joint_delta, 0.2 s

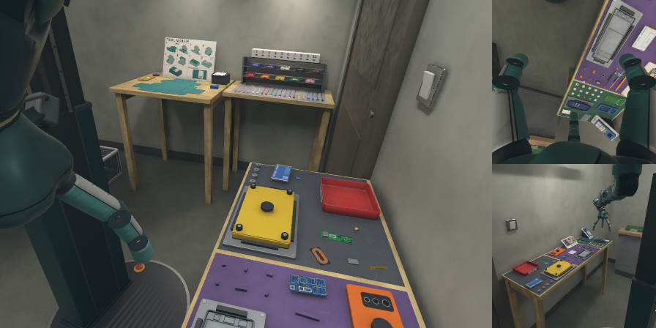R joints 43 72 14 -29 -115 -48, 447 -401 1106, 0 0 -100, 100 0 0, 148, tips 0 -84 153, 73 42 153, -73 42 153. Torso joints 828. Base. Camera 636 -470 1305, -28 83 -48, 93 35 6

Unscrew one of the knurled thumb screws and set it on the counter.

R501503494501503501500 B500500526
